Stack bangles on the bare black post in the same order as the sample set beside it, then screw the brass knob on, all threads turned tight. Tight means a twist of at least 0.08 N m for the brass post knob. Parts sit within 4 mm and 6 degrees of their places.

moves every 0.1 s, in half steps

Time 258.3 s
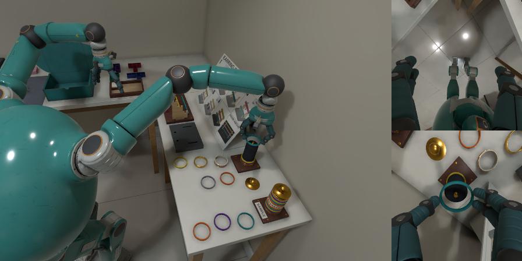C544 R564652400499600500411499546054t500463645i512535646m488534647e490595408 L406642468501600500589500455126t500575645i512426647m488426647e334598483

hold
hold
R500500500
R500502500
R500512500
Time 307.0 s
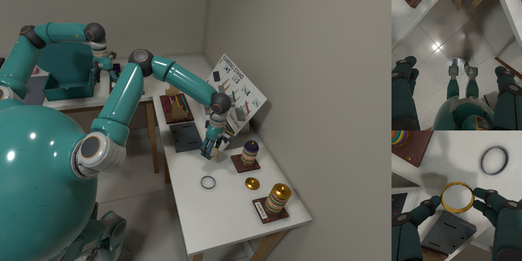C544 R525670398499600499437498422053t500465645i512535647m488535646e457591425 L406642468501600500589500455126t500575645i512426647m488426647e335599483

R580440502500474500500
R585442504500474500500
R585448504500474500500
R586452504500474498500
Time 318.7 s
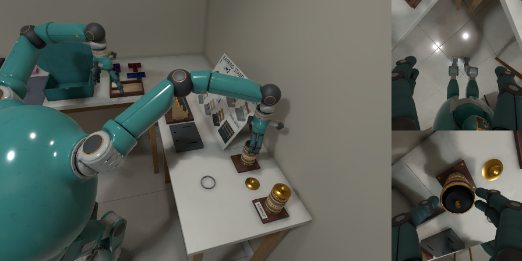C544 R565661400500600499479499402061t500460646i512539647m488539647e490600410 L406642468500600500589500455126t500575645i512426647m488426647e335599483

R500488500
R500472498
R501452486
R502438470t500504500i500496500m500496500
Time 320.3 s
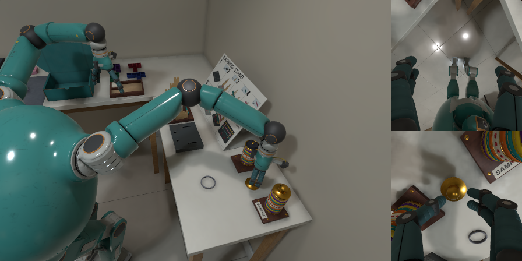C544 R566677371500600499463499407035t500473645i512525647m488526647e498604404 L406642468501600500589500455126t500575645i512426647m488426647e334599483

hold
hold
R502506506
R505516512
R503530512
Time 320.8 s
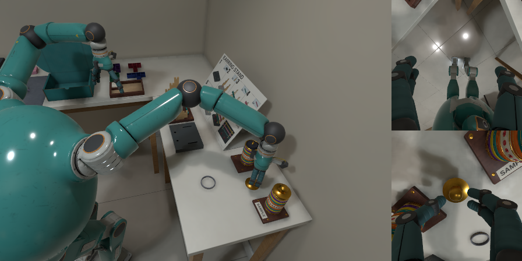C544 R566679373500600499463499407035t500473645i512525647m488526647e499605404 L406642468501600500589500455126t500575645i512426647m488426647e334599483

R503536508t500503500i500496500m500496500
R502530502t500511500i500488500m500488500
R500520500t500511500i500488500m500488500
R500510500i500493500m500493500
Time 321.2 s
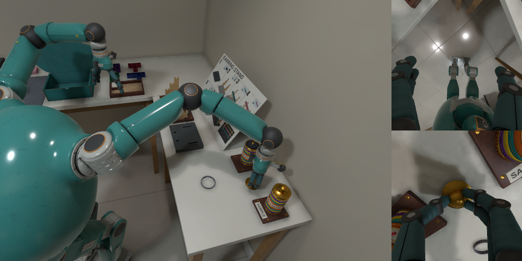C544 R566684374500600498463499407021t500480646i512517647m488518647e499609404 L406642468501600500589500455126t500575645i512426647m488426647e335599483

Rt500504498i500498498m500497498
Rt500514493i500491495m500490495
R500504500500502502500t500523488i500484492m500482491
Rt500522489
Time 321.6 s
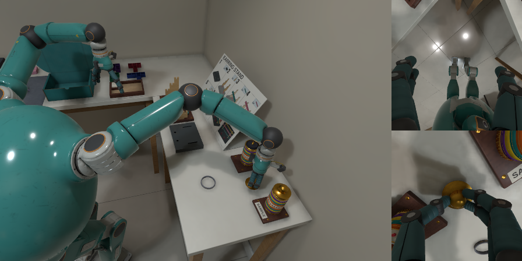C544 R567685374500600498462498407018t500482644i512517645m488518646e499609404 L406642468500600500589500455126t500575645i512426647m488426647e335599483

Rt500523489i500482493m500480492
R500498500
R500486500
R500468500500498500500
R498438504500496500500
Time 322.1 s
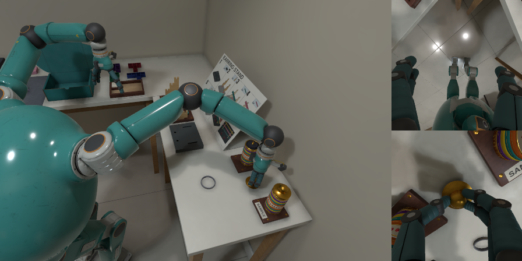C544 R566682374499600499463498407018t500482644i512516645m488518646e499608404 L406642468500600500589500455126t500575645i512426647m488426647e335599483

R499412510500494500500
R497396520500492500500
R498394532500490500500
R498404550500490500500
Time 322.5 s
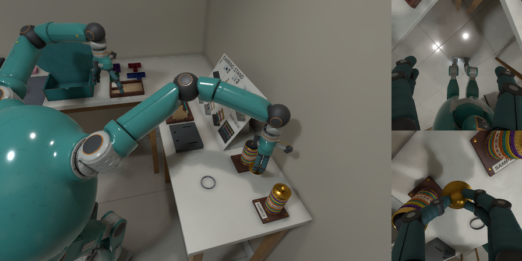C544 R566661378500600499468499405018t500482644i512516645m488518646e495598404 L406642468500600500589500455126t500575645i512426647m488426647e335599483

R495418569500490500500
R492446585500488500500
R492472589500488500500
R495496571500490500500
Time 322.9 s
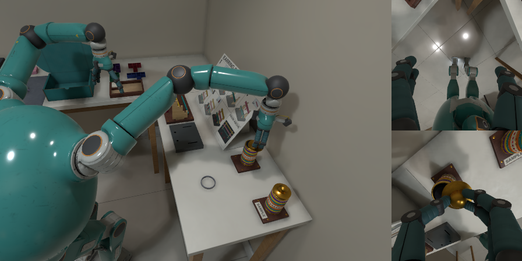C544 R565649392500600499475499403018t500482644i512516645m488518646e491594407 L406642468500600500589500455126t500575645i512426647m488426647e335599483

R499506542500494500500
R499508518
hold
R500500500
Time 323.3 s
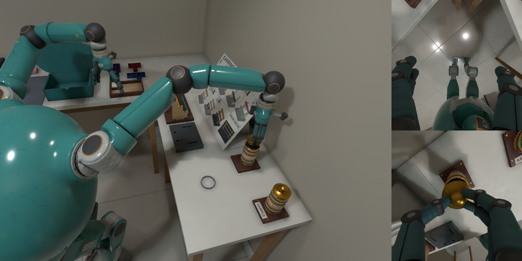C544 R565650401500600498479498402018t500482644i512516645m488518646e490596408 L406642468500600500589500455126t500575645i512426647m488426647e335599483

hold
R500500500
R500502500
R500506500
R500510500500498500500
R500514500
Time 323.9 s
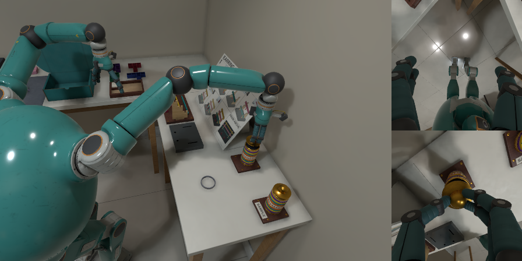C544 R565651401500600499480499402018t500482644i512516645m488518646e490596409 L406642468500600500589500455126t500575645i512426647m488426647e334599483

R500514500
R500512500
R500510500
R500508500
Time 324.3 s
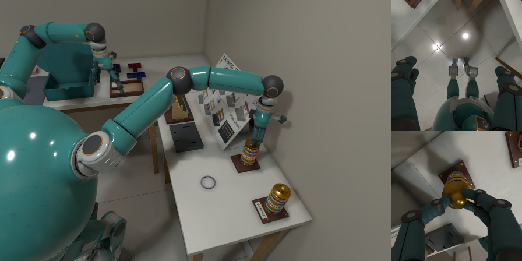C544 R565653400500600498480498402018t500482644i512516645m488518646e490597409 L406642468500600500589500455126t500575645i512426647m488426647e335599483

hold
hold
hold
R500502500502550502500t500520491i500485494m500482493
R502500500502598500500t500518492i500486495m500483494e506508500
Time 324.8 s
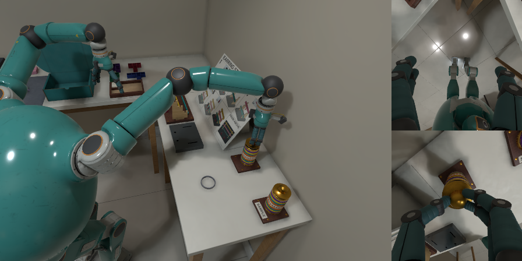C544 R565653400500600499467499406018t500482644i512517645m488518646e490598409 L406642468501600500589500455126t500575645i512426647m488426647e335599483

R502500500500618500500t500517493i500487496m500484494
R502500500500620500500t500515494i500488496m500485495
R502502500500620500500i500488496
R500502500502618500500t500514494i500489496m500486495
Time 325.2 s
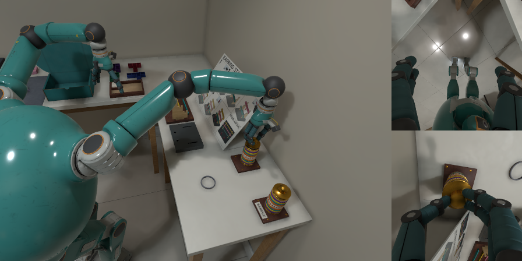C544 R565653400499600499406499465019t500482644i512517646m488518646e491601410 L406642468501600500589500455126t500575645i512426647m488426647e335599483

R500502500502620500500t500514495
R500502500500620500500i500489497
R500502500500618500500
R500502500500620500500t500514495
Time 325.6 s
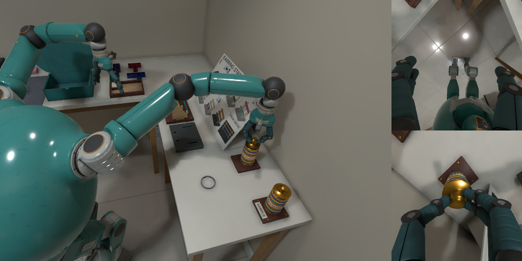C544 R565653399499600501413499550019t500482644i512517646m488518646e492604411 L406642468501600500589500455126t500575645i512426647m488426647e334599483

R500502502500620500500m500487496
R500502502500620500500
R500502502500620500500
R500502502500618500500
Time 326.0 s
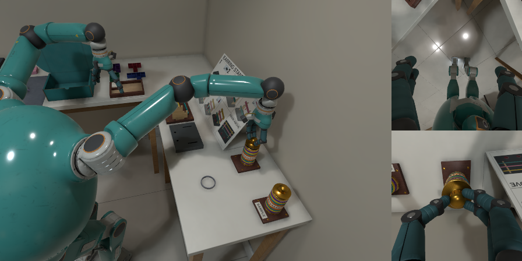C544 R564653399500600501484499599019t500481645i512516646m488518646e492607412 L406642468501600500589500455126t500575645i512426647m488426647e335599483

R500502500500618500500
R500502502500620500500
R500502502500618500500e496504504
R500504502500618500500t500511496i500493498m500491497
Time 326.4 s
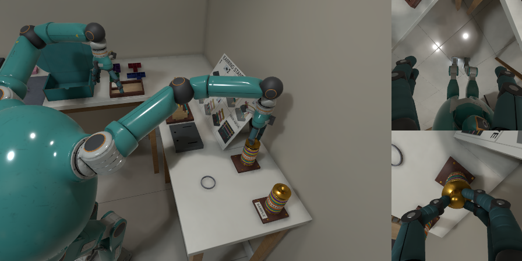C544 R564653400501600501565499576019t500481645i512516646m488518646e491609413 L406642468501600500589500455126t500575645i512426647m488426647e335599483

R500502502500620500500t500504499i500498499m500497499
R500502502500612500500t500499500i500501500m500501500
R500502502500570500500t500498500i500502500m500502500
R500502500500526500500t500497500i500503500m500503500
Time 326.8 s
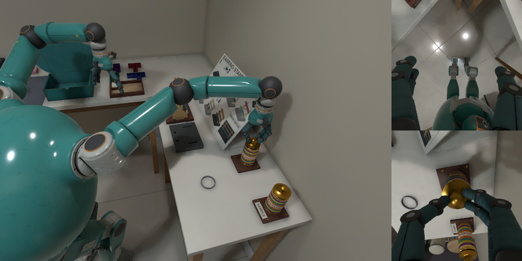C544 R564653400501600500599499512022t500479645i512518646m488520647e491611414 L406642468500600500589500455126t500575645i512426647m488426647e335599483

Rt500497500i500503500m500503500
hold
R500500500500492500500i500503500m500502500
R500500498500454500500t500499500i500503500
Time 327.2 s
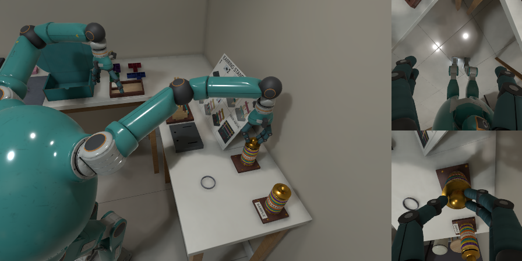C544 R564654400501600500599499512028t500477645i512521646m488522647e491611414 L406642468500600500589500455126t500575645i512426647m488426647e335599483

R500498498500412500500
R502498498500392500500
R502500498500388500500
R502500498500386500500
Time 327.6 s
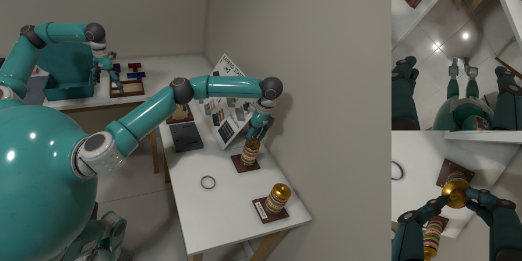C544 R564653400501600501566499575030t500476645i512523646m488523647e491609413 L406642468501600500589500455126t500575645i512426647m488426647e335599483

R502500500500386500500t500499500
R502500500500388500500e500486494
R502500500500388500500
R502500500500388500500
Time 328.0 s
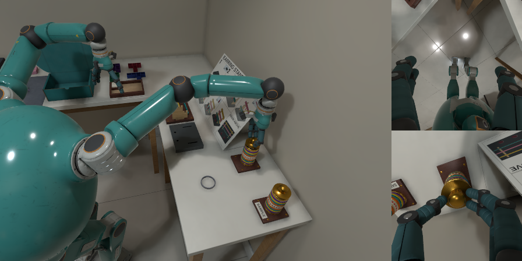C544 R565653400500600502489498599031t500475645i512523646m488523647e492607412 L406642468500600500589500455126t500575645i512426647m488426647e335599483

R502500500500386500500
R502500500500386500500
R502500500500386498500
R502500502500388498500
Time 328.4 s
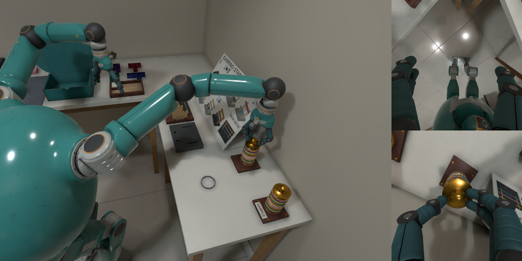C544 R565653399499600501425498566031t500475645i512523646m488523647e492605411 L406642468501600500589500455126t500575645i512426647m488426647e335599483

R500500504500388500500e500484494
R500500502500388500500
R500498502500386500500
R500500500498388500500
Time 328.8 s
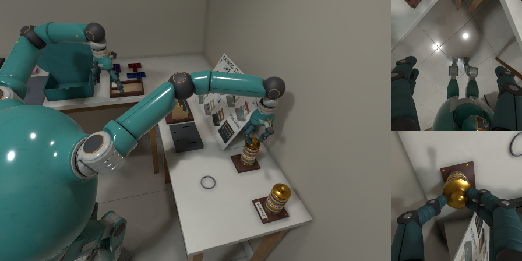C544 R565653400499600500402499479031t500475645i512523646m488523647e492602410 L406642468500600500589500455126t500575645i512426647m488426647e335599483

R500500502500386500500
R500500502500388500500
R498500502500388500500
R498500500500388500500e492476495
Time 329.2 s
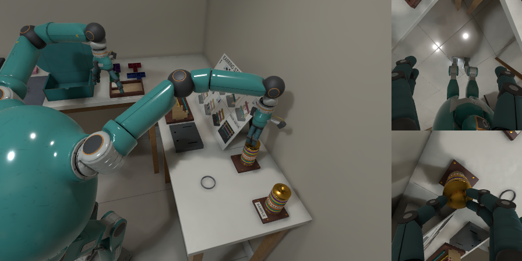C544 R565653400499600499450499413031t500475645i512523646m488523647e491599409 L406642468500600500589500455126t500575645i512426647m488426647e335599483

R498500500500388500500
R498498500500386500500
R498500500500386500500t500504500i500497500m500496500
R498500498500388500500t500511500i500489500m500489500
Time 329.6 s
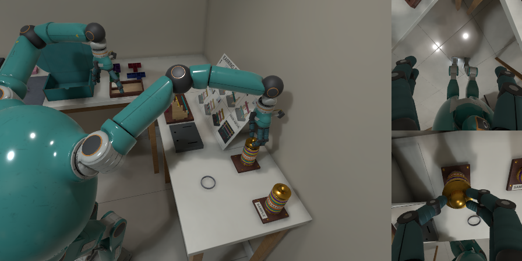C544 R565653401500600499531499405030t500476645i512523646m488523647e490594408 L406642468500600500589500455126t500575645i512426647m488426647e334598483

R498502498500394500500t500509500i500492500m500492500
R498500500500432500500t500503499i500498499m500497499
Rt500508496i500496498m500494497
R500502500500496500500t500512494i500492496m500490495
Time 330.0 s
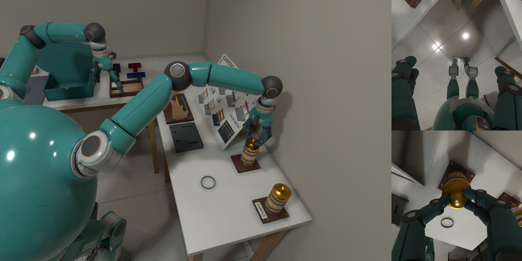C544 R564654401501600499573499432021t500480645i512518646m488519647e489591406 L406642468500600500589500455126t500575645i512426647m488426647e334598483

Rt500509496i500494498m500493497
Rt500510496i500493498m500491497
R500500500500508500500t500510497
R502500500500548500500
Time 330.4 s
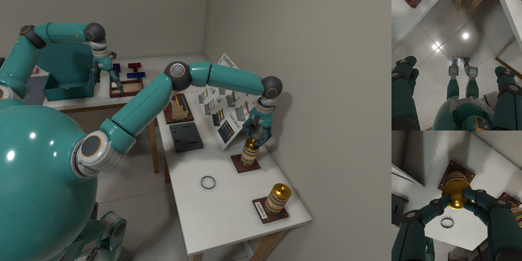C544 R564654401501600499572499431020t500481645i512517646m488518646e489591406 L406642468500600500589500455126t500575645i512426647m488426647e334598483

R502500500500590500500
R502500500500610500500
R502500500500614500500t500511496i500493498m500490497
R502500500500616500500t500513495i500491497m500489496
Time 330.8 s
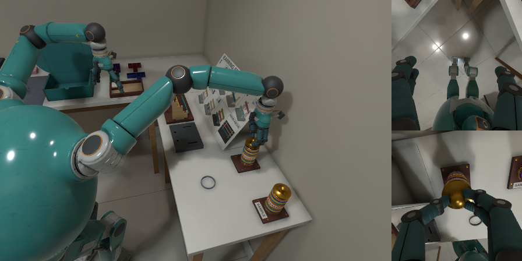C544 R565654400500600499507499400019t500481645i512517646m488518646e490596409 L406642468500600500589500455126t500575645i512426647m488426647e334598483

R502500500500614500500t500514494i500490497m500488496
R502500500500614500500t500515494m500487496
R502500500500616500500
R502500500500616500500
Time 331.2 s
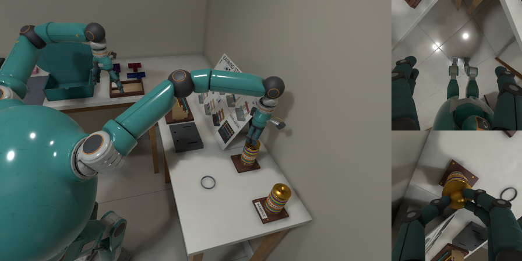C544 R565654400499600499430498429019t500482645i512517646m488518646e491601410 L406642468501600500589500455126t500575645i512426647m488426647e334598483

R502500500500614498500
R500500500500614498500
R500500500500616500500e504506500
R500500500502614500500
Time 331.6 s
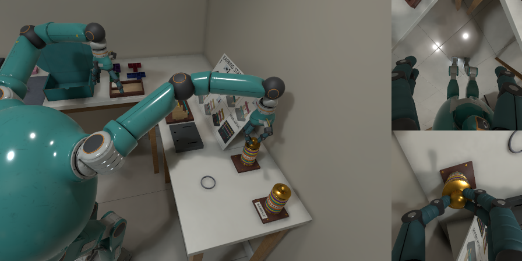C544 R565654400499600500400499496019t500482645i512517646m488518646e492603410 L406642468501600500589500455126t500575645i512426647m488426647e335599483

R500500500502614500500i500488496m500486495
R500500500500614500500
R500500500500614500500
R500502502500614500500
